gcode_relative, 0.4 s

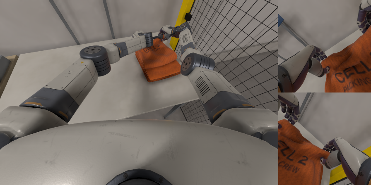R 853 -181 934, 35 19 -92, 80 44 40, 23, tips 16 31 123, 21 68 125, 4 70 125, -13 68 122, -28 70 109. L 795 -4 934, 38 12 -92, -87 -28 -40, 33, tips 16 -25 123, 21 -72 125, 4 -74 125, -12 -73 122, -28 -76 109. Base. Head 0 63. Camera 113 0 1409, 45 0 -89, 0 -100 0

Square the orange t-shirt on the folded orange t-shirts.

T1 G91 G1 X-0.3 Y-0.7 Z6.3 A0.0 B0.2 C0.0 S24.8
T1 M100 (thumb) 0.6 -0.7 1.0
T1 M100 (middle) 0.0 -1.4 -0.2
T1 M100 (ring) 0.0 -4.5 0.0
T1 M100 (little) 0.8 -4.6 0.0
T2 G91 G1 X-1.1 Y0.1 Z6.1 A-0.1 B0.5 C0.0 S49.7
